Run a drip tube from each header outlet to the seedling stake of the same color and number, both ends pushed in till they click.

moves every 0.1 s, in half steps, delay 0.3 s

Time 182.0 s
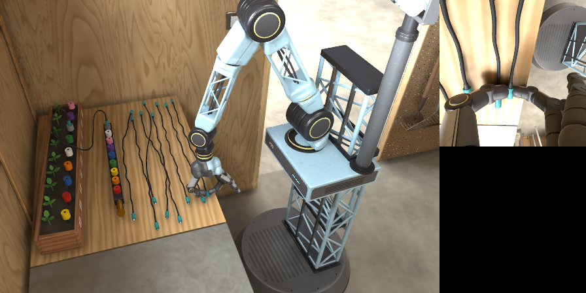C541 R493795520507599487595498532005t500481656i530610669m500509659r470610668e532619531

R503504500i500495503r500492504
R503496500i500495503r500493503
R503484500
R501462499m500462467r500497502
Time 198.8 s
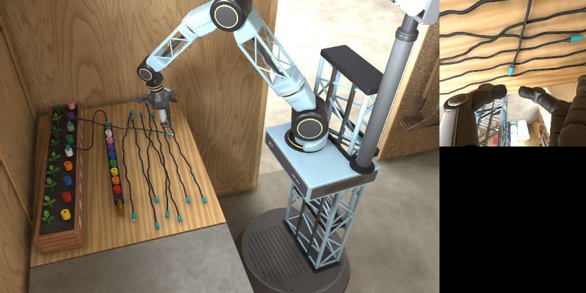C541 R448775611519598504504495600020t500477658i530625657m500521660r470624658e511630570

hold
R500504500
hold
hold
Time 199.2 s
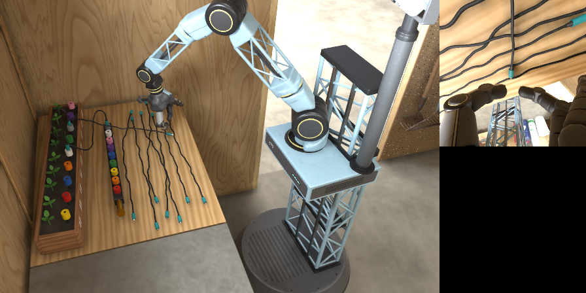C541 R448779611521598502520494598020t500477658i530625657m500521660r470624658e508632570

R497518500500500503500
R496538501500498506500
R494554500498498507500
R496556498498500507500
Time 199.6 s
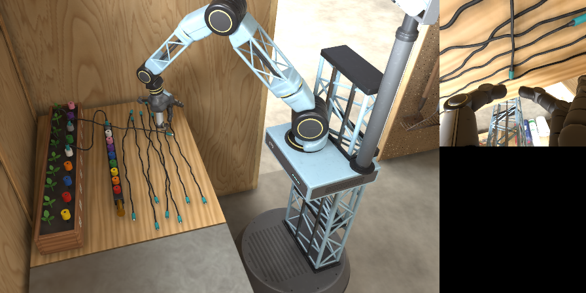C541 R447780611520598501520495598020t500477658i530625657m500521660r470624658e507633570

R499548499
R500536500
R500524500
R500514500
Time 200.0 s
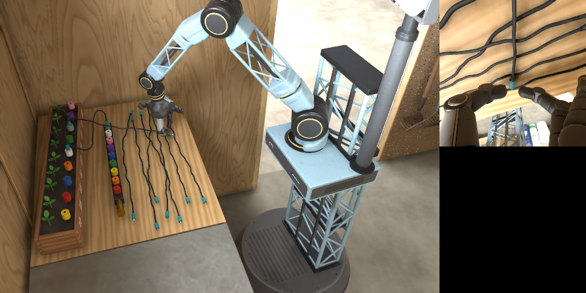C541 R446791611516599500519496598020t500477658i530625657m500521660r470624658e503637572

R500514503m500497500
Rt500499502m500496501
Rt500498502m500496500
Rm500495500
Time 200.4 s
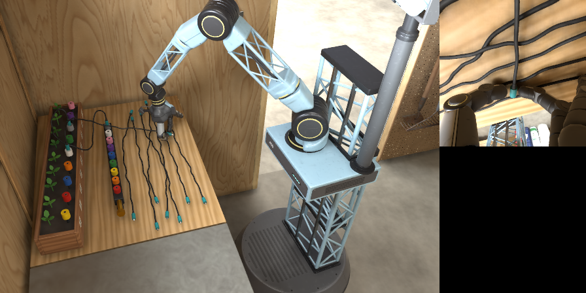C541 R446794611515599500519497598019t500478656i530625656m500521660r470624658e502638573

Rm500495500
Rm500495500
Rm500495500
Rm500495500
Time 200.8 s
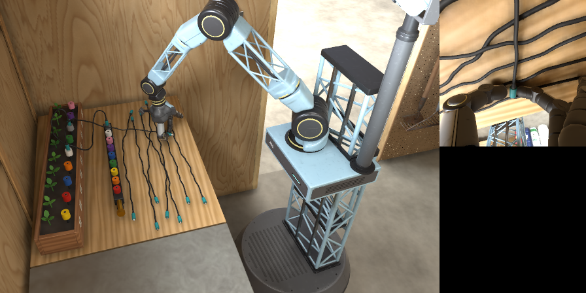C541 R446794611515599500519497598014t500478655i530625656m500516660r470624658e502638573

Rm500495500
Rt500503501i500498502m500493496
Rt500514496i500493506m500479485r500497502
Rt500522490m500468473r500494505
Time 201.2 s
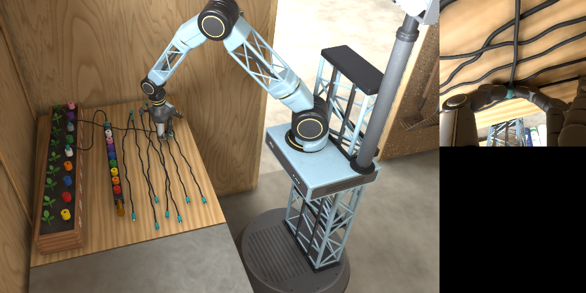C541 R446794611515599500519497598009t500478655i530625656m500510660r470624658e502638573

Rt500525487i500493506m500465470r500491507
Rt500525486i500493506r500493505
Rt500525486i500493506m500464469r500495503
Rt500526486i500493506r500499501
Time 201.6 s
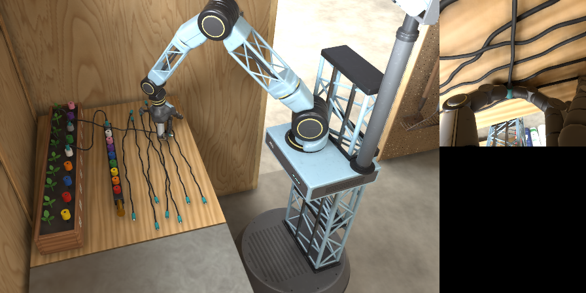C541 R446794611515599500519497598006t500479655i530624657m500508659r470618663e502638573

Rt500526485
R500508503i500492506m500463468r500502498
R501500504
R500484503
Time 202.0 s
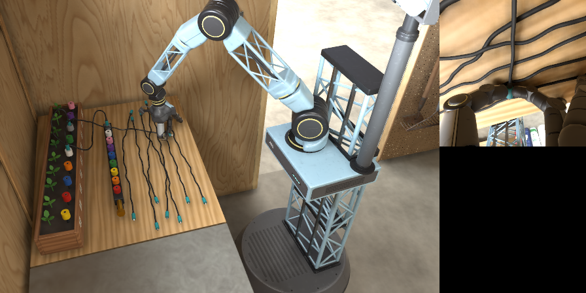C541 R446794611515599501519496598005t500480656i530623658m500508660r470606671e502638572

R499464501500500500500t500526484i500492506m500461466e521480502
R490438501501500507500t500526483i500492506m500461465r500505497
R476416503504500516500i500492505
R459406505507500526500i500492505
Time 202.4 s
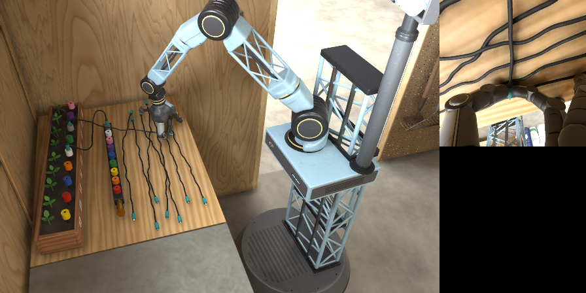C541 R446793611515599501519496598004t500481657i530619662m500509661r470603674e503638572

R447408505511500533500i500492505
R442414507514502536500i500492505
R435416508512502537500t500526482i500492505
R432420508512502537500i500492504
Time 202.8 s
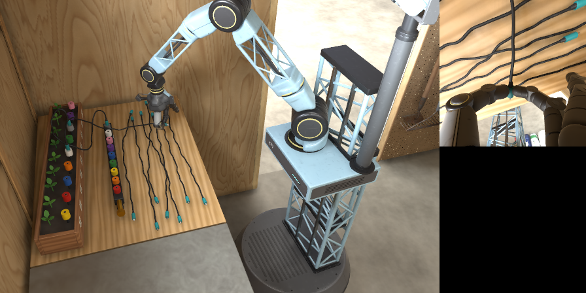C541 R439775612501600505520495598004t500481658i530607669m500509661r470607671e516626569

R432426508512502537500
R432438505514500539500
R432454505512500540500i500498501
R435472506511502539500
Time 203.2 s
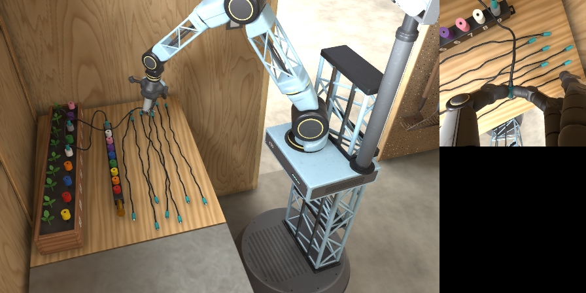C541 R425757614475596514523492597004t500482658i530598675m500509662r470607671e526619565

R440486503511502539500
R449494498512500540500
R458498495512500540500
R469500493512502540500
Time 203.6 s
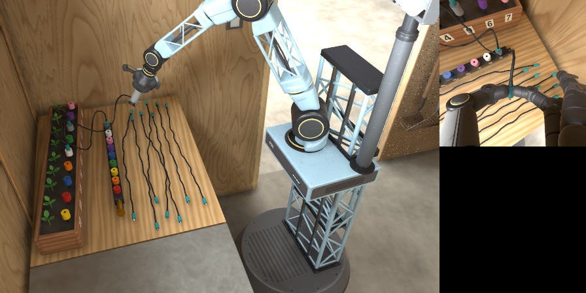C541 R410748615451584522526490596004t500482658i530595676m500509662r470607671e528618564

R478504485510500540500e488508514
R489506483510500540500e484512518
R497512481508498541500e474518519
R497522479507498540500e457530518
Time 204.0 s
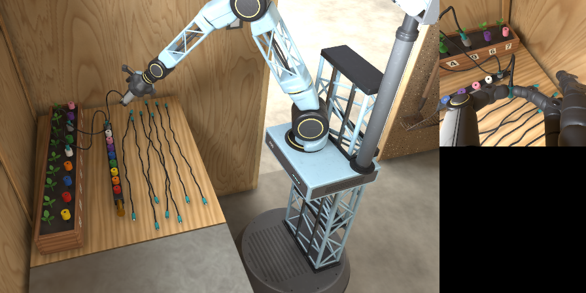C541 R402746614430565529530490595004t500482658i530595676m500509662r470608671e526619566

R491534476507496540500
R479544474505496538500
R460554468503494536500
R448558469503494533500
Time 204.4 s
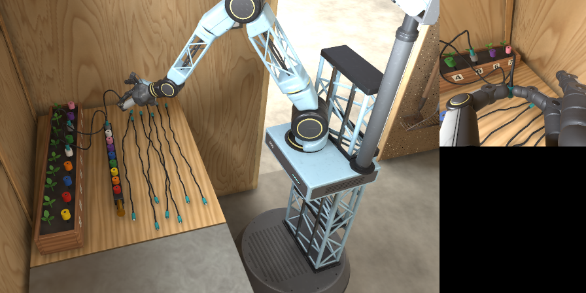C541 R400748611416545530531493595004t500482658i530595676m500509662r470608671e522622568

R445562472502496526500
R450562478502496520500
R461554487
R475542496501498507500
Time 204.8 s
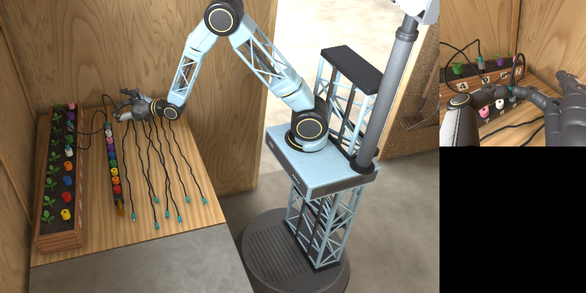C541 R393757605407522528528498596004t500482658i530595676m500509662r470608671e504636572

R486526499
R492518500
hold
hold
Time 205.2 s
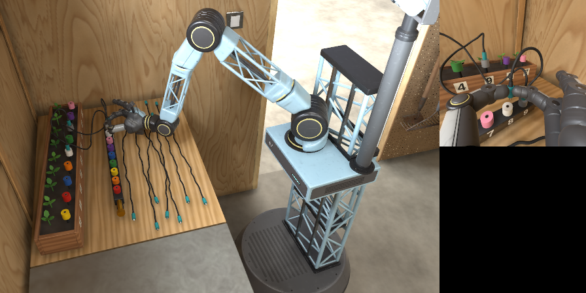C541 R384767602404512527527500596004t500482658i530595676m500509662r470608671e491650573

hold
hold
R499506499500500503500
R499514499501500507500
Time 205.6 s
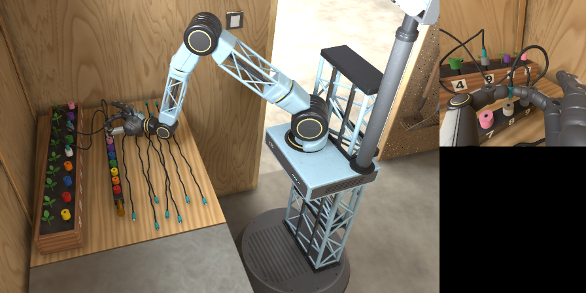C541 R383770602404512526527500596004t500482658i530595676m500509662r470608671e489653573

R497520497501500510500
R497520497501500510500
R499516499
R500514500
R499512501
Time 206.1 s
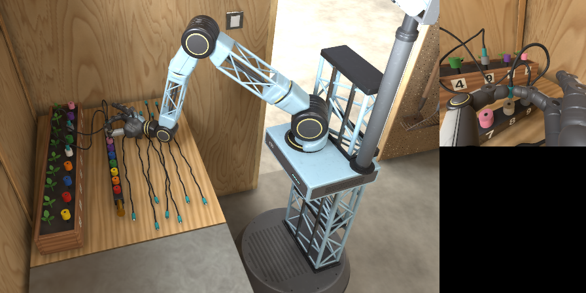C541 R383772601404507526527501596004t500482658i530595676m500509662r470608671e485659574

R500514500
R500514500
R497512500
R497512500500500500500
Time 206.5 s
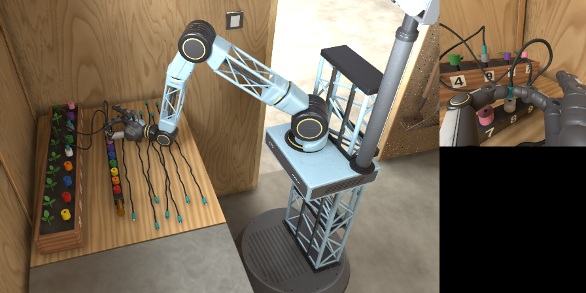C541 R383775601404505527527501596004t500482658i530595676m500509662r470608671e484661574

R500510500
hold
hold
R500516500
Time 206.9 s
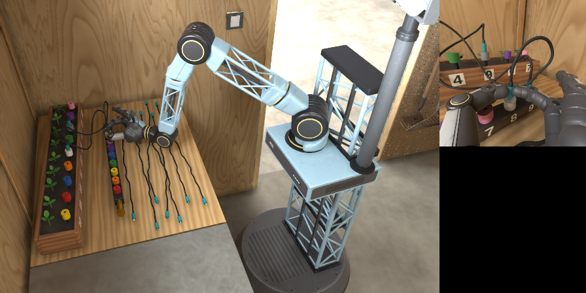C541 R382776601404505527527501596004t500482658i530595676m500509662r470608671e483663575

R500522500
R500528500
R500532500
R500532500
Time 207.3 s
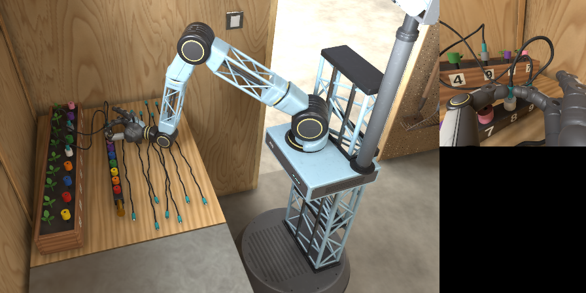C541 R382776601404504527527501596004t500482658i530595676m500509661r470608671e482663575

R500520500
R500510500
R500500500
R500494500
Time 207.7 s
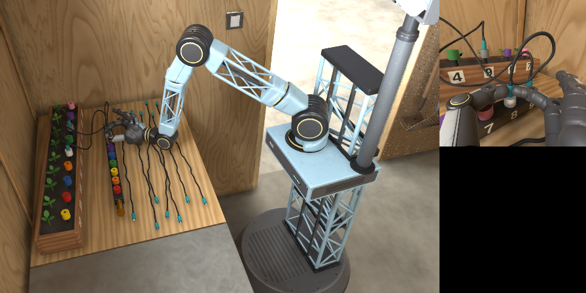C541 R382778601404504527527501596004t500482658i530595676m500509661r470608671e482665575

R499490501
hold
hold
hold
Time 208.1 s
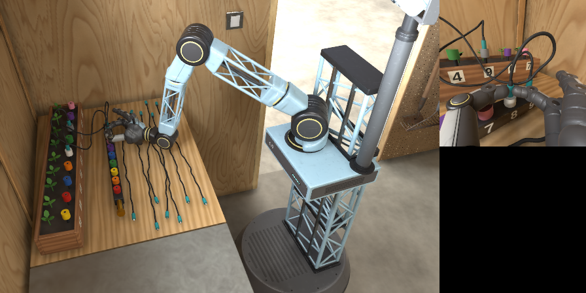C541 R382778601404505527527501596004t500482658i530595676m500509662r470608671e482663575

Rt500514492m500477485
Rt500500501m500499500
Rt500499500m500500501
Rm500501500
Rt500499499
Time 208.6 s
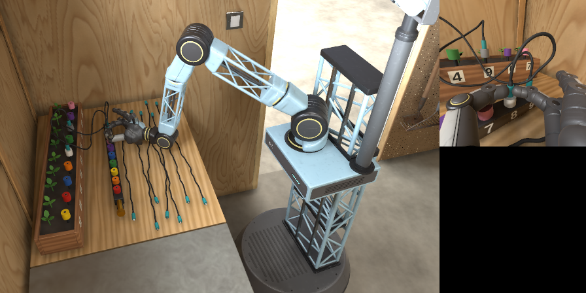C541 R382778601404505527527501596004t500481658i530595676m500509662r470608671e482663575

Rm500501499
Rt500495500i500502499m500505500r500501499
R500500500t500492500i500515492m500512499r500508494
Rt500492500i500519489m500511498r500511492
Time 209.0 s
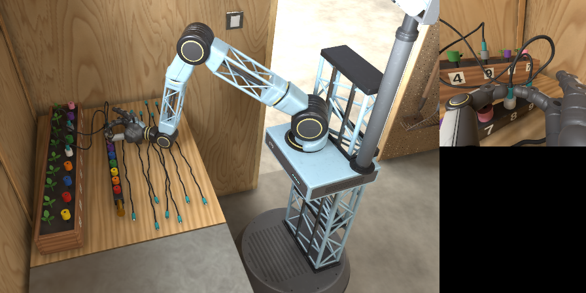C541 R382777601404505527527501596008t500479658i530595676m500510662r470608671e483663575

Rt500498500i500522486m500506499r500511492
Rt500502500i500515489m500501500r500506495
Rt500504500i500510492m500499500r500505495
R506500497t500499500i500504496m500503500r500507494
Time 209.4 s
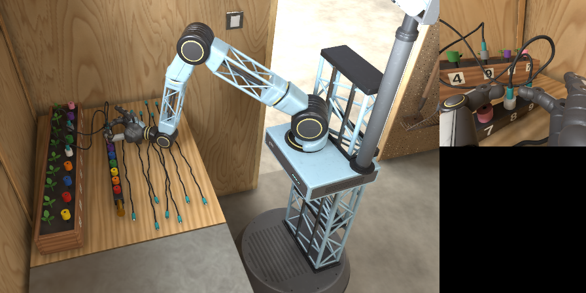C541 R382777601404505527527501596025t500472658i530614666m500521660r470615665e483663575

R519500494t500494500i500505496m500507499r500508493
R533486492499500496500t500490501m500510500
R543464488495500486500t500489503i500504496m500511501
R546444488493500477500t500488508m500512506e570400479
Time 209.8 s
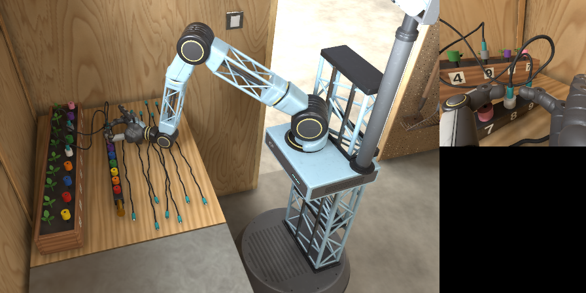C541 R384777601404505527527501596027t500473658i530621660m500524660r470622659e483662575

R540438488493500471500t500488512i500501499m500512511e585392477
R532440490491500470500t500488515m500511514e591396481
R529438493491500470500t500493510m500507510
R531436493491500470500t500497504
